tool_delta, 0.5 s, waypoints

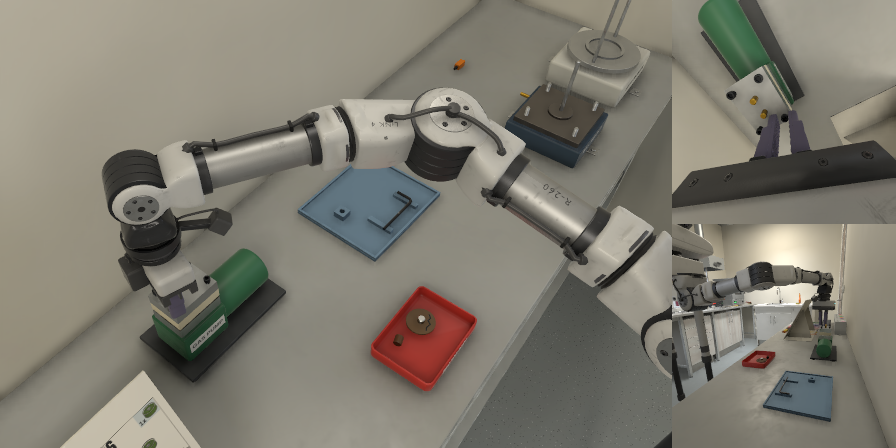R -205 720 485, 1 100 0, 58 -1 -82, 14. Base. Camera 866, 2 75 66, 100 -3 0

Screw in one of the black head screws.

R500500500501500413500 B500500500
